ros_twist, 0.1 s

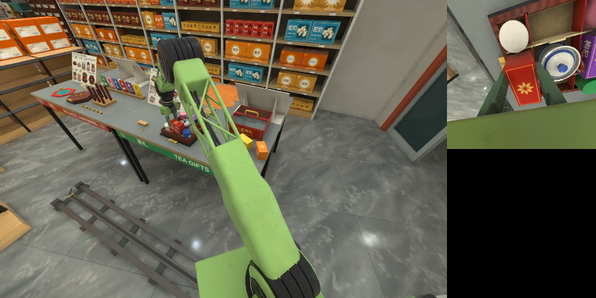R 1002 240 107, 0 0 -100, 70 -72 0, 51. Base. Head -16 43. Camera 19 172 746, 70 -20 -69, -28 -96 0

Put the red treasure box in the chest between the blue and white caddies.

twist: {linear: {x: 0.011, y: -0.002, z: -0.015}, angular: {x: 0.00, y: 0.00, z: 0.00}}
gripper: {position: 0.048}
cmd_vel: {linear: {x: 0.000, y: 0.000}, angular: {z: 0.00}}
head: {pan: 0.00, tilt: 0.00}
